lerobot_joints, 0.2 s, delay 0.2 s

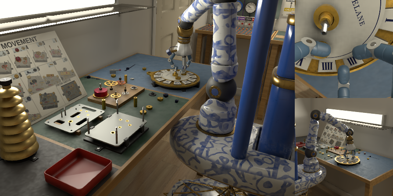R joints 10 2 -34 120 0 52 12, 325 -260 829, 7 -10 -99, 56 -82 13, 32, tips 0 -28 134, 19 10 132, -19 10 132. Torso joints 320. Base. Camera -139 982 1269, 42 -81 -41, -88 -47 2
{"j1.pos": 10.3, "j2.pos": 1.8, "j3.pos": -33.8, "j4.pos": 119.8, "j5.pos": -0.4, "j6.pos": 51.6, "j7.pos": 11.7, "grip.pos": 22, "thumb_x.pos": 0.0, "thumb_y.pos": -28.5, "thumb_z.pos": 134.0, "index_x.pos": 19.2, "index_y.pos": 10.4, "index_z.pos": 132.1, "middle_x.pos": -18.7, "middle_y.pos": 10.5, "middle_z.pos": 132.4, "t1.pos": 320.1, "forward.pos": 0.0, "left.pos": 0.0, "turn_left.pos": 0.0}

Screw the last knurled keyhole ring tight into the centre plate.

{"j1.pos": 10.8, "j2.pos": 0.0, "j3.pos": -33.9, "j4.pos": 121.6, "j5.pos": -0.7, "j6.pos": 54.5, "j7.pos": 4.9, "grip.pos": 21, "thumb_x.pos": 0.0, "thumb_y.pos": -25.9, "thumb_z.pos": 135.9, "index_x.pos": 19.2, "index_y.pos": 10.5, "index_z.pos": 132.0, "middle_x.pos": -18.5, "middle_y.pos": 10.1, "middle_z.pos": 132.3, "t1.pos": 319.8, "forward.pos": 0.1, "left.pos": -0.2, "turn_left.pos": 0.0}
